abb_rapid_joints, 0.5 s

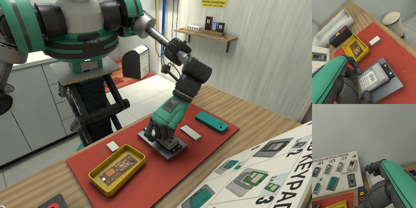R joints 2 28 54 139 78 -78 37, 404 -344 275, 51 66 -55, 86 -39 33, 96, tips 15 -12 123, 21 106 124, 4 106 125, -13 107 122, -28 104 102. L joints 68 21 -53 74 82 -78 -47, 553 15 34, -4 1 -100, -6 100 1, 25, tips 17 -20 106, 17 -74 107, 6 -45 63, -10 -43 56, -21 -42 51. Torso joints 213. Base. Camera 871 -254 425, -66 51 -55, 61 79 0
T_ROB_R: MoveAbsJ [2.3,28.3,54.3,139.2,77.5,-77.7,37.2], vmax, fine, tool0;
T_ROB_R: g_MoveTo 96.0;
T_ROB_R: Set_thumb [15.0,-12.0,123.1];
T_ROB_R: Set_index [21.1,105.6,124.2];
T_ROB_R: Set_middle [4.0,106.3,125.3];
T_ROB_R: Set_ring [-12.5,106.7,121.6];
T_ROB_R: Set_little [-28.1,104.4,102.2];
T_ROB_L: MoveAbsJ [67.6,21.2,-53.2,73.9,82.4,-78.3,-46.7], vmax, fine, tool0;
T_ROB_L: g_MoveTo 24.6;
T_ROB_L: Set_thumb [17.3,-19.8,106.2];
T_ROB_L: Set_index [16.6,-73.9,106.9];
T_ROB_L: Set_middle [6.3,-45.0,62.8];
T_ROB_L: Set_ring [-9.7,-43.0,56.3];
T_ROB_L: Set_little [-21.4,-41.6,51.2];
Set_torso [213.3];
Set_base [0.0,0.0,0.0];

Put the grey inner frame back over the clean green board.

T_ROB_R: MoveAbsJ [2.4,28.5,54.2,139.2,77.5,-77.7,37.4], vmax, fine, tool0;
T_ROB_L: MoveAbsJ [67.5,21.2,-53.2,73.9,82.3,-78.6,-46.5], vmax, fine, tool0;
T_ROB_L: g_MoveTo 9.3;
T_ROB_L: Set_thumb [17.9,-39.7,99.7];
T_ROB_L: Set_index [19.9,-54.6,99.2];
T_ROB_L: Set_middle [6.2,-45.0,63.6];
T_ROB_L: Set_ring [-9.8,-43.2,56.1];
T_ROB_L: Set_little [-21.1,-41.6,51.1];
Set_torso [212.4];
Set_base [0.1,-0.1,0.0];
